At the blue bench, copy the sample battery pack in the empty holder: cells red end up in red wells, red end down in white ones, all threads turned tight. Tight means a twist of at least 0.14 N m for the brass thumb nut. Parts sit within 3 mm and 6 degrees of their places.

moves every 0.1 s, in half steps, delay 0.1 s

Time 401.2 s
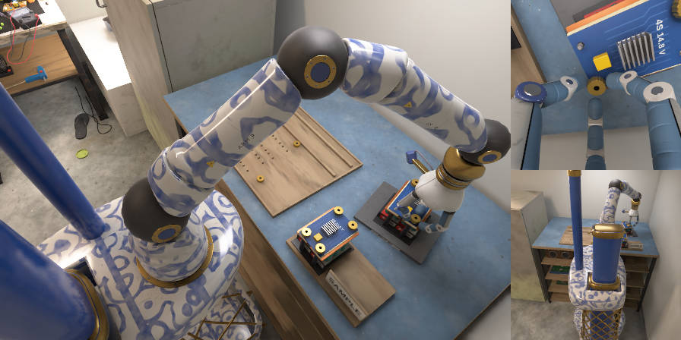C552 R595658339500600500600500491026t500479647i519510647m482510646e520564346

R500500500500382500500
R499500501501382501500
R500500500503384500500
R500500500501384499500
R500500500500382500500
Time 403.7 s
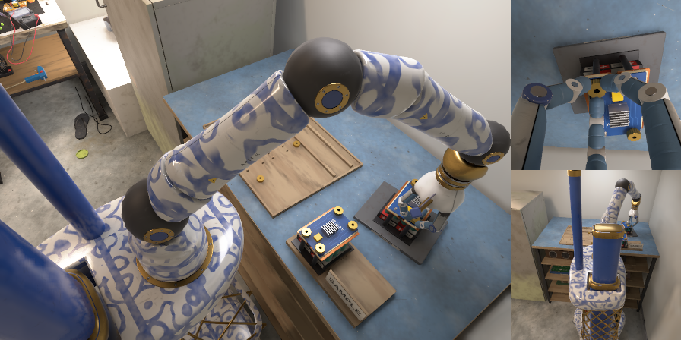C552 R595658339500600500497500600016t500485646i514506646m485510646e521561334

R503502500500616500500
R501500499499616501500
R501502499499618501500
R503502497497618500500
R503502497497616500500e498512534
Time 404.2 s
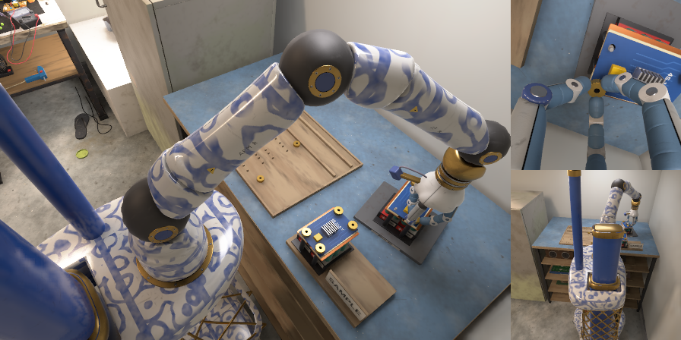C552 R595658339500600501588500548016t500485646i514507646m485509646e521562341

R503502497499616499500i491501498m506492497
R501502496499616499500
R501502496499618501500m505493497
R501502496499616501500
R500502494497616500500
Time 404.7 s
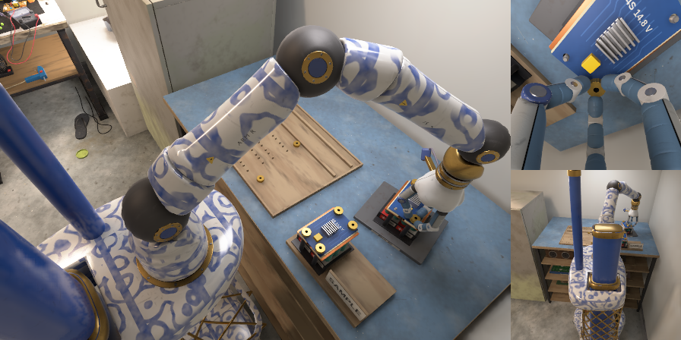C552 R595658339500600501582501443016t500484646i514507646m485508646e520565349

R499502496497616500500e499518533
R499504496499618501500
R503506497499618501500i489499495m502499499
R501504496497618500500i491497496m502502500
R499506496497618500500
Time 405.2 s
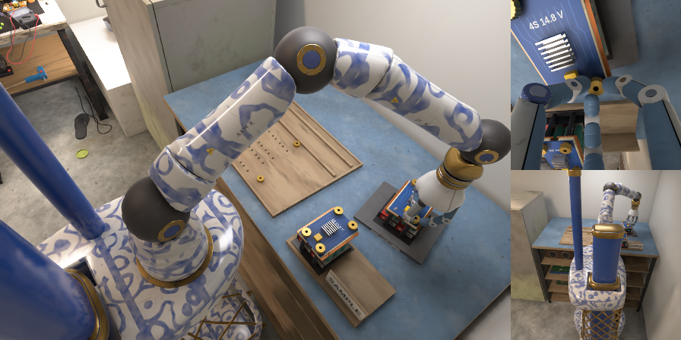C552 R595658339500600501486501401014t500485646i512509646m486502644e520570357

R499506496499618501500t500503499i496498498m502502500e500526528
R499506496499616501500t500501500i500499500m501500500
R500504497499580501500t500499500i502501501m499500500
R500500497500494500500t500499500m499501500
R499498496500420500500t500498500i502501500m498501500
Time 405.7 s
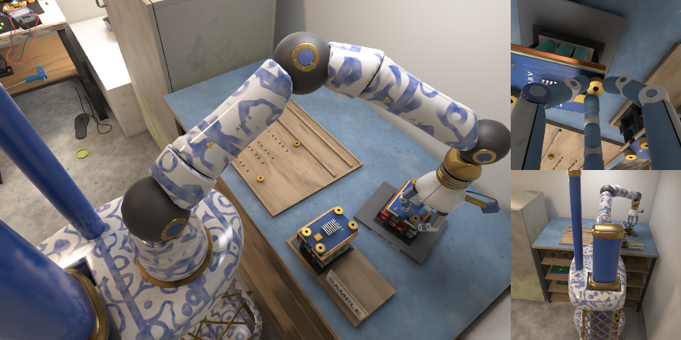C552 R595658339500600501414501449016t500484647i513510646m485503645e520575363

R499498496500388500500t500498500i503501500m498502500
R500500500500382500500t500498499
R500500500501382499500m500501500e500484480
R500500500501382499500
R500500500500382500500i501500500m500502501
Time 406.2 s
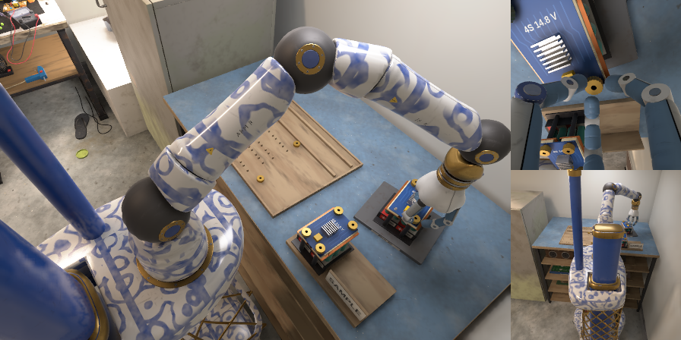C552 R595657338500600500503500400022t500480646i516511647m483504645e519570357

R500500500500382500500t500499501m499504502
R500500500503382500500i501500500m499504501
R500500500503382500500
R500498500500382500500i501500500
R500498500500382500500m500501501
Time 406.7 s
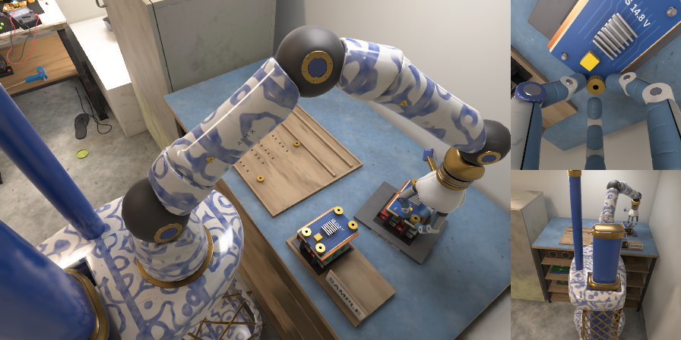C552 R595658339500600500586500449024t500479647i517511647m483508646e520565349

R500500500501382501500m500501501e504492476
R500500500503382500500
R500500500503384500500m500501500
R499500499500382500500
R500500500500382500500i501499500
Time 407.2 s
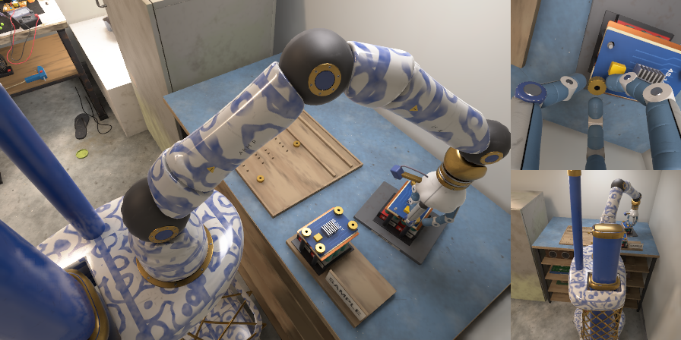C552 R595658339500600501584500555025t500479647i517511647m482510647e520562342

R500500503501382499500
R500500500501382499500
R499500499500384500500
R500498500500384500500e504500479
R501498501501382501500
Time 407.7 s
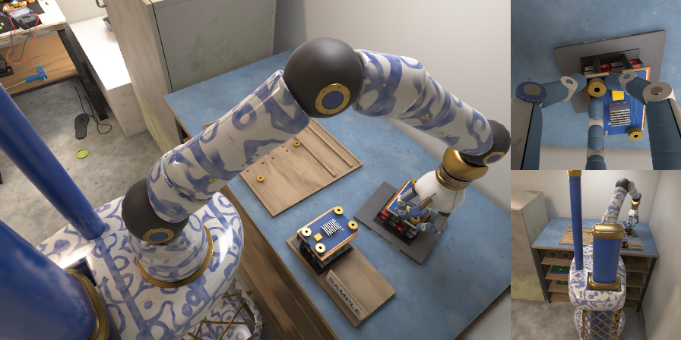C552 R595658338500600500476500597025t500479647i518510646m482510647e521561334

R500500500501382501500
R499502499501384499500t500505500i496498500m504498500
R500502500501388499500m505497500
R500502500500406500500t500505500i496498500
R499502499500450500500t500506500i496498500m500501500
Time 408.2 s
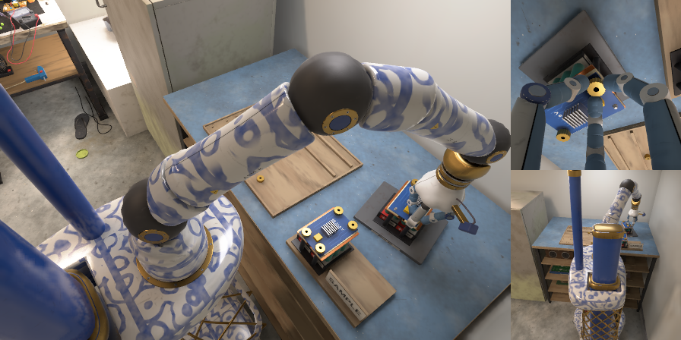C552 R595658339500600500406500534019t500483647i515509647m484508647e522561326

R499502499t500502499i498499499m504500499
R499502499500498500500t500504497i495496496m509498496
Rt500505497i494495496m511497496
R499502499m510498496
R499502499500520500500
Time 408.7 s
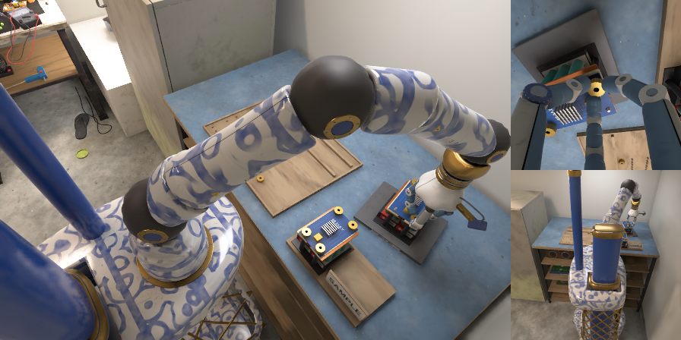C552 R595658339500600500401500511016t500485646i513508646m485506647e523561325

R499502499500566500500m509499497
R499502499499602501500
R500502497499616501500
R500502497499620501500e496500535
R499502499500620500500i493498498m507496497
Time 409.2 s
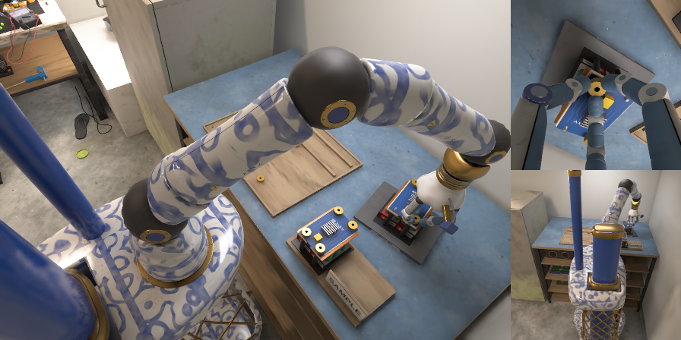C552 R595658339500600500435500576016t500485646i514507646m486508647e522561329

R499502499499620501500
R499502499499620501500
R500504500499618501500
R500504500499618501500i492498496m507494496
R500504500497620500500
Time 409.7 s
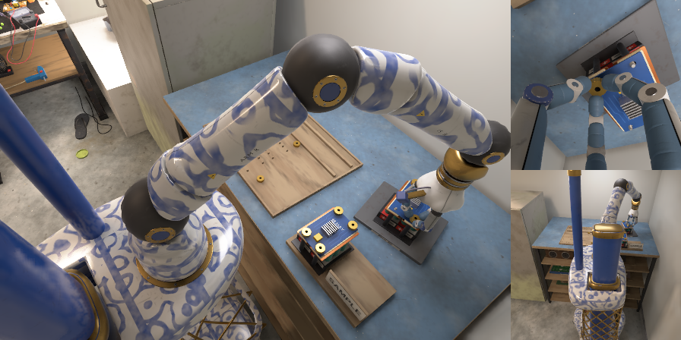C552 R595658338500600501528500596016t500486646i515507647m486508647e521561337

R500504500497620500500
R501502499500620500500e496512533
R501502499500620500500
R501504499497618500500i491499497m505496497
R501504499497618500500
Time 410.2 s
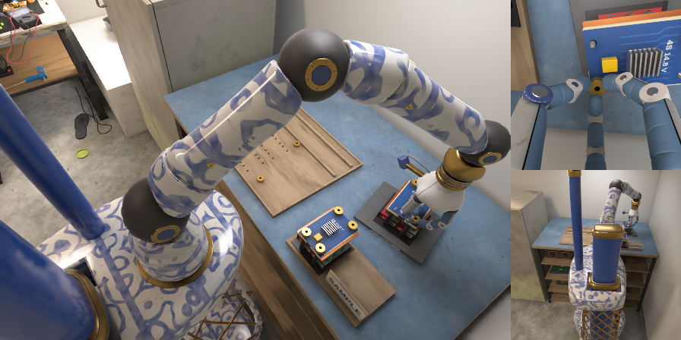C552 R595658339500600501600500506015t500485646i515507646m487507646e520564345

R501502499499618499500
R501502499500620500500
R501502496499620501500
R501504496497620500500
R501504496497620500500e499522535
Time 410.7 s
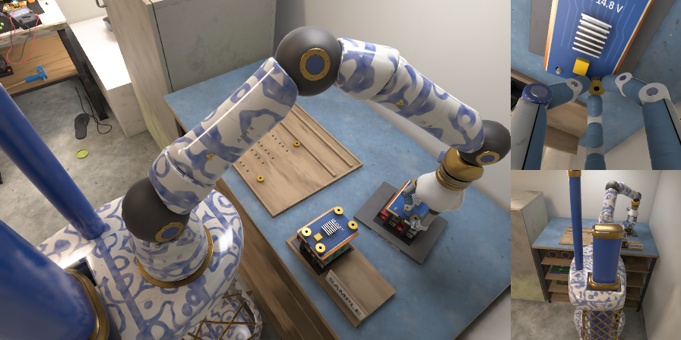C552 R595658339500600501560501420015t500485647i514508646m486506646e520567352

R504504499497620500500m503499499
R503504497497620500500
R501504496497618500500
R501504496499618501500t500503498i495499498m502500499
R501506496497620500500t500501500i500499500m501500500
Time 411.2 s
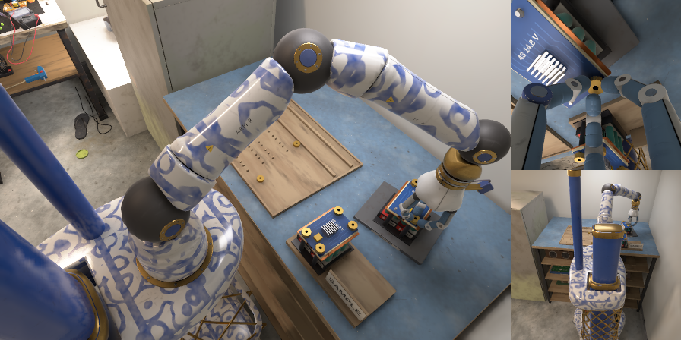C552 R595658339500600501446500416014t500484647i512508646m487504645e520572360

R501504496497584500500t500499500i502500500m500501500
R500498497500496500500t500499500i503501501m500502500e499504504
R501496496500422500500t500499500i503501501m499502500
R500498497500390500500t500498500i503502500m499502500
R500498500501384499500i502501500m499503500
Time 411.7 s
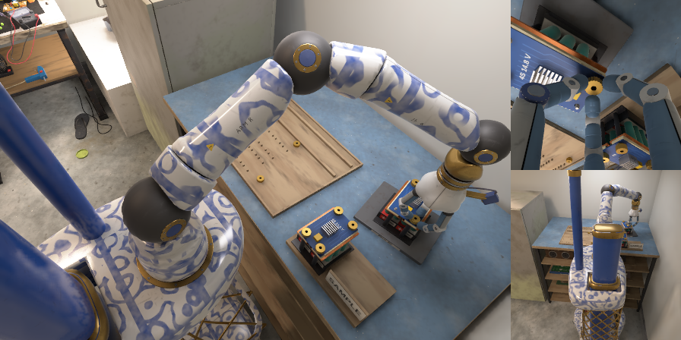C552 R595657338500600500441500420019t500481647i515509646m485505645e520574361

R500500500501382499500t500498499m499501500
R500500500501382499500
R500498500501382499500t500500499e500482477
R499500501503382500500t500499501
R499500501501382501500
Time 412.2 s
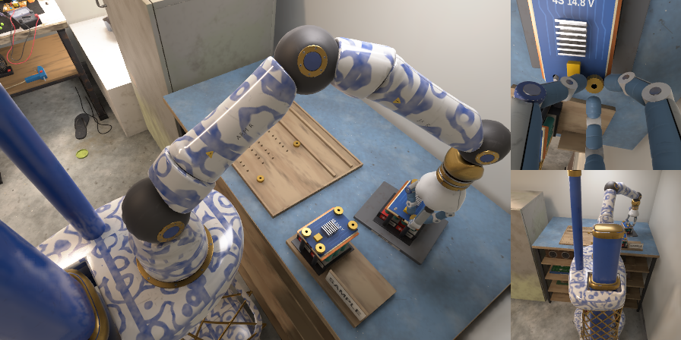C552 R595658338500600500546500411022t500480646i517510646m484506645e519568354

R501500499500382500500t500499501
R501500499501382499500i501500500m499502501
R500498500501382499500m499503501
R500498500501382501500i501501500
R501500501501382501500m499502501e502494477
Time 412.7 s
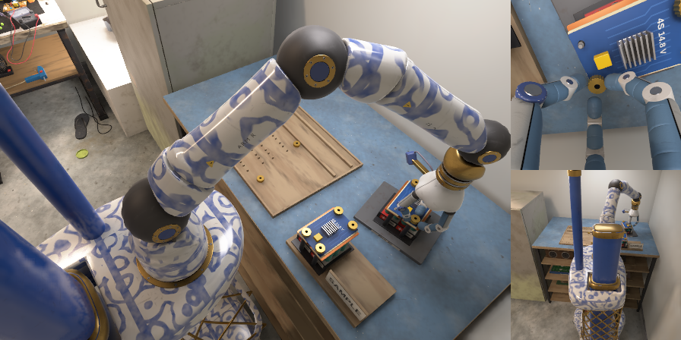C552 R595658338500600500600500503023t500479647i517510646m483508646e520564346

R500500500501384499500
R499500501501384499500m499501500
R500500500500382500500
R501500499500382500500
R500500500501382501500
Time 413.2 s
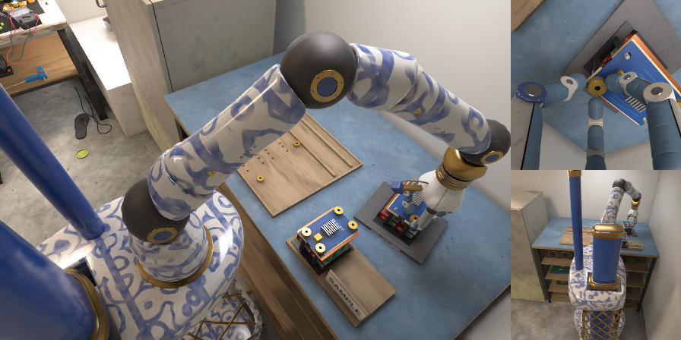C552 R595658338500600500542500591025t500479647i517510646m482510646e521562339

R500500500501382501500
R500500500501382499500
R500500500501382499500
R499498499500384500500e503498480
R500500500500384500500t500505500i497498501m503498501
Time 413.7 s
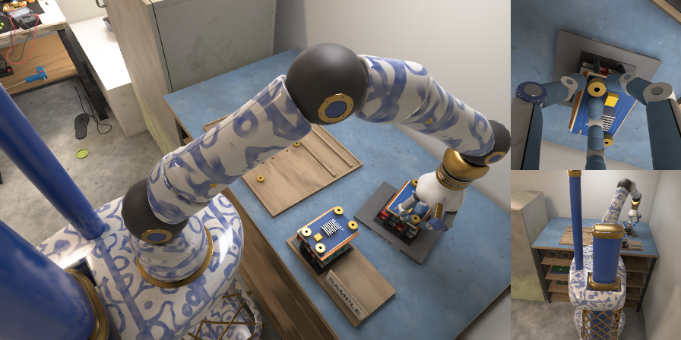C552 R595658338500600500436500577025t500479647i517510646m482510646e522561331

R499502501500386500500t500506500m504498501
R500502500503406500500t500506500i496497500m505498500
R500502500501450501500t500506500i495497500m501501500
Rt500500499i497498499
Rt500504498i495497497m507498497
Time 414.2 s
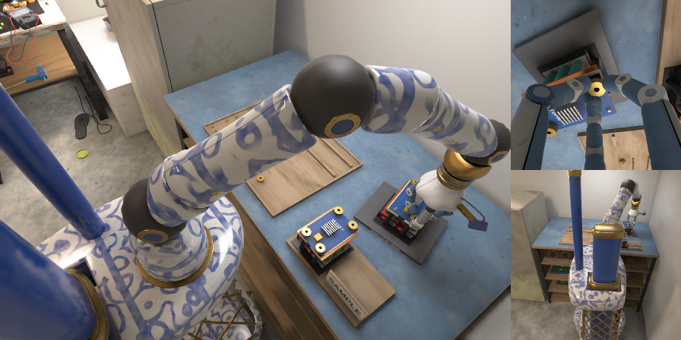C552 R596658339500600500401500511017t500486648i514509648m484507647e523561325

Rt500506496i493495495m511496495
R499502499500520500500i494496496m511497496
R499502499500564500500
R499502499500602500500t500505498
R499502499499618501500m508496496
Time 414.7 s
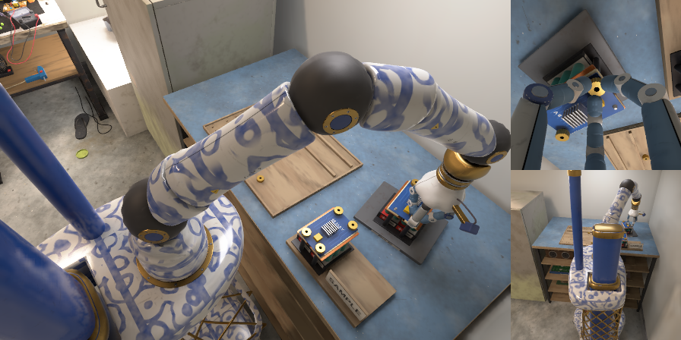C552 R595658339500600501409500541014t500486646i514507646m486507646e522561327

R499502499499620501500i493498497
R499502499499620501500
R499502499499620501500e495504537
R499504499497620500500
R500504500497622500500
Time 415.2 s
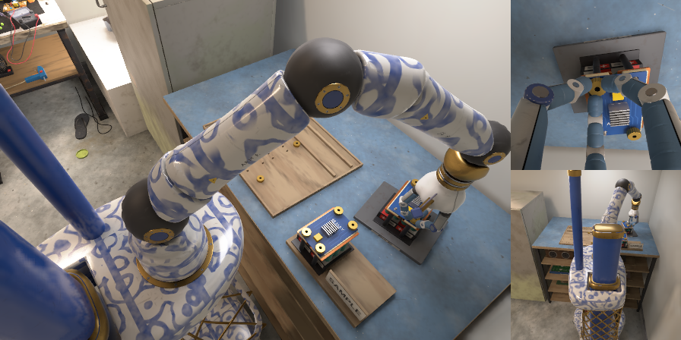C552 R595658338500600501485499599014t500486646i514507646m486507646e521561334

R500502500500620500500i492498497m506495497
R500502500500620500500
R500504500499620501500
R501504499499620501500
R501504499497618500500
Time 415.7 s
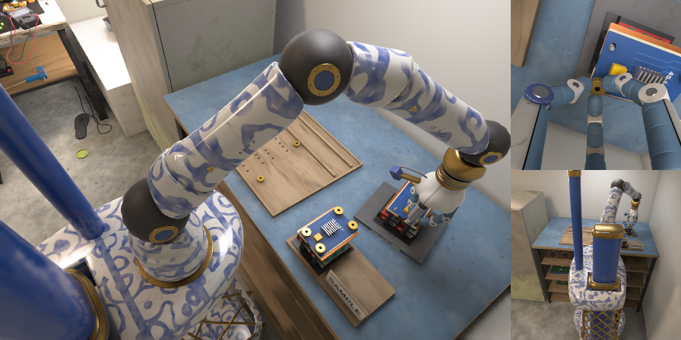C552 R595658339500600500582500557014t500486646i514507646m486507646e520563342

R501504499497620500500
R503504497499620499500
R503504497500622500500e499518535
R503504497499622501500i490500497m504495498
R503504497497620500500
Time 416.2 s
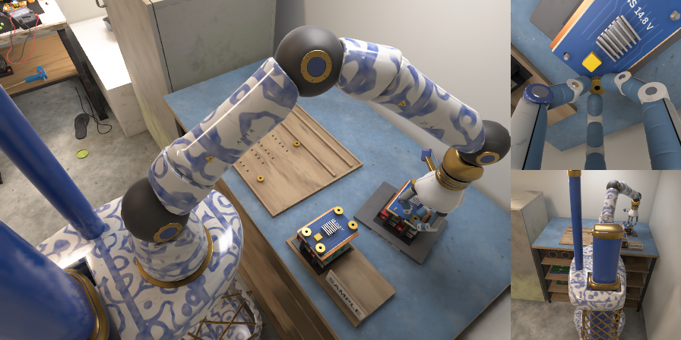C552 R595658339500600501587501451014t500486646i515506646m488506646e520566350

R501504496497620500500
R500506497497620500500
R500508500499622501500t500504498i494498497m506499497
R501508499499602501500t500503499i495498498m505500498
R501504499497556500500t500499500i498501499m500501499
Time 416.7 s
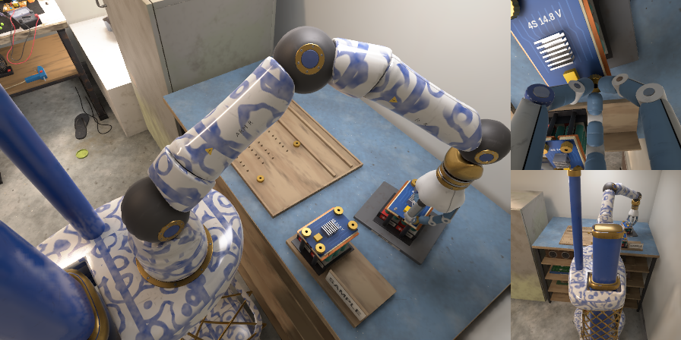C552 R595657339500600501486501401008t500488645i512505645m490505645e520570357

R503502497499520499500t500494501i502504501m495503501
Rt500489502i507507502m490505502
Rt500488502i508506502
R501500501t500489502
Rt500494501i502501500
